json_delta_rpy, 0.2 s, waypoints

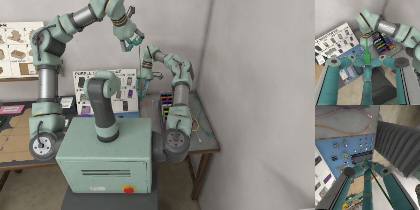R 519 -74 282, -47 18 -87, -79 36 50, 0, tips 0 -4 148, 6 5 150, -8 5 149. L 455 -47 605, 45 -21 -86, 3 -97 25, 12, tips 0 16 133, 14 -9 133, -9 -5 129. Base. Camera -402 -147 1002, 75 -1 -66, 0 -100 2

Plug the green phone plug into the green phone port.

{"right": {"position": {"x": 0.0, "y": 0.3, "z": 0.0}, "grip": 0.04, "thumb": {"thumb_x": 0.0, "thumb_y": 12.5, "thumb_z": -6.5}, "index": {"index_x": -17.3, "index_y": -11.8, "index_z": -11.0}, "middle": {"middle_x": 15.5, "middle_y": -9.7, "middle_z": -9.9}}, "left": {"position": {"x": 0.0, "y": 0.3, "z": 0.0}, "grip": 0.00, "thumb": {"thumb_x": 0.0, "thumb_y": -4.0, "thumb_z": -1.9}, "index": {"index_x": -3.2, "index_y": 5.1, "index_z": -3.1}, "middle": {"middle_x": -0.2, "middle_y": 0.2, "middle_z": -0.2}}}
